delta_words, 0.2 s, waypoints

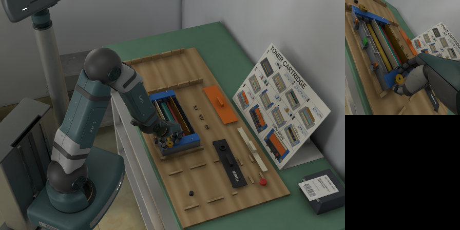R -10 1308 1156, 2 100 -1, 68 0 74, 36, tips 15 21 124, 24 72 125, 7 72 126. Base. Camera 1386, 0 71 71, 100 0 0

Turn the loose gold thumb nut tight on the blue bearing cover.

R left 2 away 1 tipnear 5 ccw 12 tipright 7 open 1t500499500i500500500m500500500 B500500500
